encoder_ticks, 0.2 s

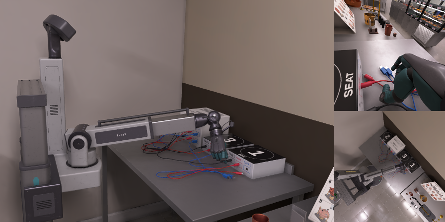R joints 18 99 199 -35 -91 115, 704 -327 64, 36 -14 -92, -61 -79 -12, 23, tips 16 19 106, 16 77 105, 6 36 87, -8 31 78, -18 32 70. Torso joints 452. Base. Camera -189 -1574 683, 40 89 -24, 92 -40 3
2249,3174,199,1647,1009,3358,23,16,19,106,16,77,105,6,36,87,-8,31,78,-18,32,70,452,0,0,2048

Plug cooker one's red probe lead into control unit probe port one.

2253,3170,214,1639,954,3433,23,16,18,106,16,77,106,6,36,87,-8,31,78,-18,32,71,452,0,0,2048
